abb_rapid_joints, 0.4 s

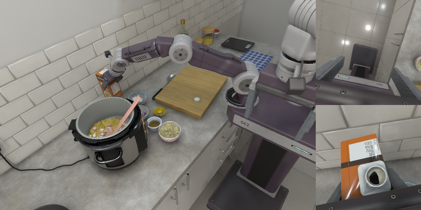R joints 56 56 49 -29 42 44, 351 -782 204, 4 -64 -76, -100 -9 3, 61. L joints -34 15 59 0 105 34, 345 -10 411, 0 0 -100, 0 -100 0, 110. Torso joints 742. Camera 755 32 807, -49 -55 -68, -67 73 -10
T_ROB_R: MoveAbsJ [56.5,55.9,49.4,-29.1,42.2,43.7], vmax, fine, tool0;
T_ROB_R: g_MoveTo 61.2;
T_ROB_L: MoveAbsJ [-34.2,15.4,59.4,0.0,105.1,34.3], vmax, fine, tool0;
T_ROB_L: g_MoveTo 110.0;
Set_torso [741.5];

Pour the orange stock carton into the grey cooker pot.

T_ROB_R: MoveAbsJ [54.5,43.3,55.8,-26.9,44.4,30.2], vmax, fine, tool0;
T_ROB_R: g_MoveTo 51.2;
T_ROB_L: MoveAbsJ [-34.2,15.2,59.9,0.0,104.8,34.2], vmax, fine, tool0;
